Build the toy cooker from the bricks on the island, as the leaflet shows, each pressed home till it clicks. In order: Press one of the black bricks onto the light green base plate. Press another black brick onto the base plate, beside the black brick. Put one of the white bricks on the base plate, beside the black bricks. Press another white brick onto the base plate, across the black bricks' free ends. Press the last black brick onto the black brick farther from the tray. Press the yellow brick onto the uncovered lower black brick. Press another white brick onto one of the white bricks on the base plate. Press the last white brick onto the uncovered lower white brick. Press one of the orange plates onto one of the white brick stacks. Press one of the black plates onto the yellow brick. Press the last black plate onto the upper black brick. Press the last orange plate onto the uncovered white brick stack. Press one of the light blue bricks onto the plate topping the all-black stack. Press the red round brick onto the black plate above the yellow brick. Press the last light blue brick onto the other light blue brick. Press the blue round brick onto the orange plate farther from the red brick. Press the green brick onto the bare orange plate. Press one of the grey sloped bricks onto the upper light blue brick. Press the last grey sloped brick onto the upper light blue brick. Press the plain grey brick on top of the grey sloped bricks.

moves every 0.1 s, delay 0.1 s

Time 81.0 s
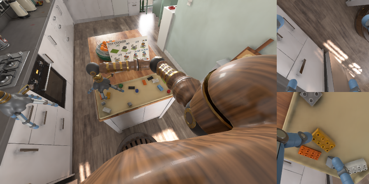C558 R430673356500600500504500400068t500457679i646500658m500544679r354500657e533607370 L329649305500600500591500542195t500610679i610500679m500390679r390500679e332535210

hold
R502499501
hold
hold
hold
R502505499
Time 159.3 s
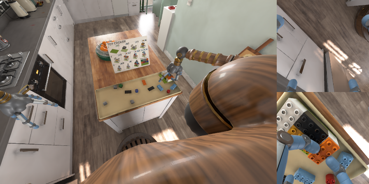C558 R580675402500600502538502407025t500478663i621500675m500522663r379500674e645577324 L328650305500600500591500542195t500610679i610500679m500390679r390500679e330535210

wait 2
Rt500502499m500497499
Rt500499500m500499500
Rm500501500
Rt500498500m500502500
Rt500497500m500503500
Rt500497500m500504500
Rt500494500i510500494m500505500r490500494
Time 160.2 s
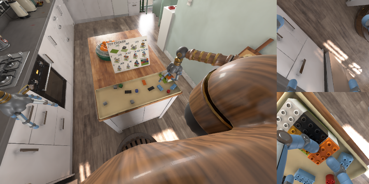C558 R580676402500600502538502407029t500476663i621500675m500524663r379500674e645578324 L328649305500600500591500542195t500610679i610500679m500390679r390500679e330535210

Ri516500490r485500491
Ri516500489m500503500r484500490
Ri514500490r487500491
Ri511500492r489500492
Rr492500493
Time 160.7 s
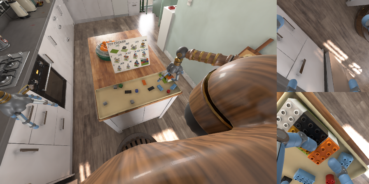C558 R580676402500600502538502407039t500470663i640500663m500529663r361500663e645578324 L328649305500600500591500542195t500610679i610500679m500390679r390500679e330535210

Ri504500497r495500496
R500498499
R500497499r496500496
R500497499r497500497
R500497498r497500497
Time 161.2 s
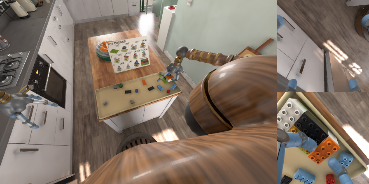C558 R580675402500600502538502407039t500470663i646500658m500529663r356500660e645577324 L328649305500600500591500542195t500610679i610500679m500390679r390500679e330535210

Rr496500496
R501499499r496500496
hold
hold
R500493499
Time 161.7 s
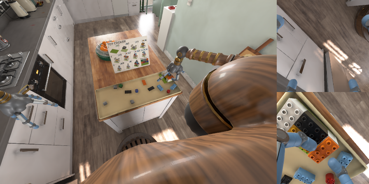C558 R580675402500600502538502407039t500470663i646500658m500529663r357500660e645577324 L328649305500600500591500542195t500610679i610500679m500390679r390500679e330535210

R500487499500502500500t500501499r497500497
R500483499500507500500m500499500r496500496e500496501
R500483499500513500500t500503500m500497500r497500497e500499500
R500489499500520500500t500501499m500498499r497500497
R500497499499524500500t500502499i497500502m500497498r500500499
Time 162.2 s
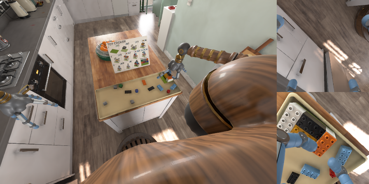C558 R580668402500600502524502403036t500472663i646500658m500528663r358500661e646575323 L328650305500600500591500542195t500610679i610500679m500390679r390500679e330535210

R499501500499521501500t500504500i500500499m500496500r496500497
R500501500499517500500t500507501i501500499m500496501
R501500499500514500500t500504501
R500500499500513500500t500505500m500494500
R500500498500512500500t500505500
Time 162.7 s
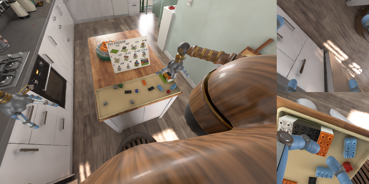C558 R580668402500600501488501401026t500478663i646500657m500523663r356500660e646577323 L328650305500600500591500542195t500610679i610500679m500390679r390500679e330535210

R500501499500511500500t500505500m500495500
R500502499500509500500t500505500m500495500
R500502499500508500500t500505500m500495500
R500502499500507500500t500505500m500495500
R500503499500507500500t500505500m500495500
